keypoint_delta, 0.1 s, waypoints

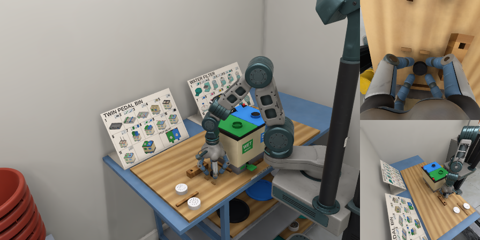R 71 887 1125, 0 100 0, -3 0 100, 45, tips 0 -32 158, 32 0 158, 0 32 158, -32 0 157. Base. Camera 926, -5 48 88, 100 10 0

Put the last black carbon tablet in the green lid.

R501504501499499502499500493t500500499i500500499m500500500r500500499
